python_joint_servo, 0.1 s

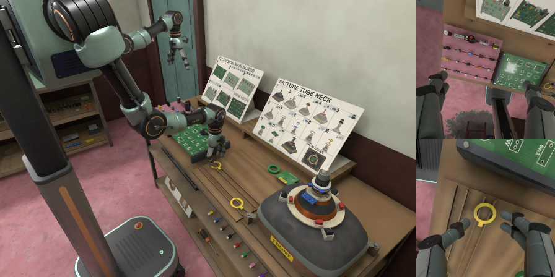R joints 12 -2 66 -1 -78 -11, 471 -224 60, 0 0 -100, 98 20 0, 53, tips 0 -36 145, 12 34 147, -12 34 146. L joints 53 0 55 0 -108 90, 657 238 360, 0 0 -100, 0 -100 0, 126, tips 0 75 145, 12 -74 147, -12 -74 147. Torso joints 849. Base. Camera -139 -849 760, 56 61 -56, 72 -69 -4
right.servo_j([0.208, -0.028, 1.155, -0.025, -1.357, -0.194])
right.gripper.move(0.053)
right.move_thumb(0.000, -0.036, 0.145)
right.move_index(0.012, 0.034, 0.147)
right.move_middle(-0.012, 0.034, 0.146)
left.servo_j([0.923, -0.001, 0.959, -0.002, -1.881, 1.571])
left.gripper.move(0.126)
left.move_thumb(0.000, 0.075, 0.145)
left.move_index(0.012, -0.074, 0.147)
left.move_middle(-0.012, -0.074, 0.147)
torso.move(0.849)
base.move(0.000, 0.000, 0.000)

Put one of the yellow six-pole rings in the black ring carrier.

right.servo_j([0.231, -0.030, 1.053, -0.028, -1.278, -0.190])
right.gripper.move(0.054)
left.servo_j([0.924, -0.001, 0.957, -0.002, -1.880, 1.571])
